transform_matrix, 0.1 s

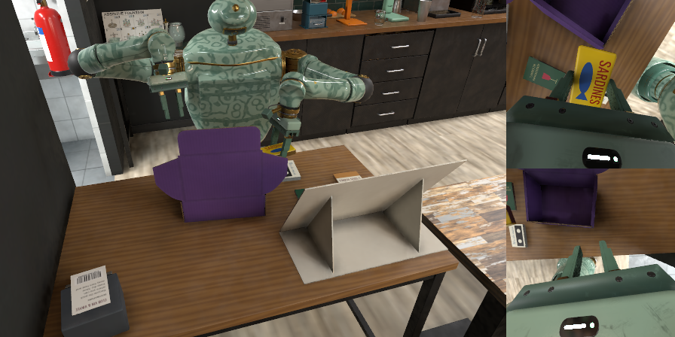R 446 -215 261, 33 9 -94, 27 -96 1, 33. L 504 105 137, 5 -20 -98, -96 -29 1, 59. Base. Camera 1506 -111 739, -83 11 -55, 14 99 -1
right matrix: 0.902 0.273 0.333 0.446 0.259 -0.962 0.087 -0.215 0.344 0.008 -0.939 0.261; gripper: 0.033
left matrix: 0.283 -0.958 0.048 0.504 -0.937 -0.287 -0.199 0.105 0.205 0.011 -0.979 0.137; gripper: 0.059
base: 0.000 0.000 0.000

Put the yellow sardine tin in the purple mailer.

right matrix: 0.902 0.274 0.334 0.446 0.260 -0.962 0.087 -0.215 0.345 0.008 -0.939 0.261
left matrix: 0.433 -0.898 0.083 0.514 -0.877 -0.440 -0.190 0.079 0.208 0.009 -0.978 0.137; gripper: 0.048
